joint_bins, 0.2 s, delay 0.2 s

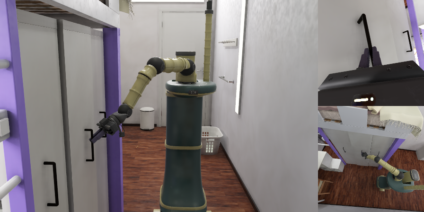R joints 29 80 -13 64 16 -22 4, 686 -483 949, 60 -62 -51, 72 69 1, 11. Torso joints 852. Camera 1953 -125 1381, -98 -3 -20, -3 100 1

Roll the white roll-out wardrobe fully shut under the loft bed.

130 130 129 123 126 131 128 0 128
